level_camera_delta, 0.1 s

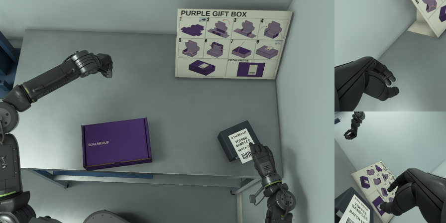R 298 1148 284, -10 69 72, -33 -71 63, 15, tips 12 20 104, 13 58 105, 5 37 62, -8 34 56, -18 33 50. L -218 1163 583, 6 99 -15, -24 -14 -96, 12, tips 13 -27 105, 17 -52 106, 4 -51 105, -10 -52 102, -23 -54 92. Base. Camera 2160, 0 94 34, 100 -1 0

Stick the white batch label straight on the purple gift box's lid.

R500500499500500500501t500500500i499500500r500501500l500500500 L500499500500500500499t500500500i500500500m500500500r500500500l500500500 B504518464
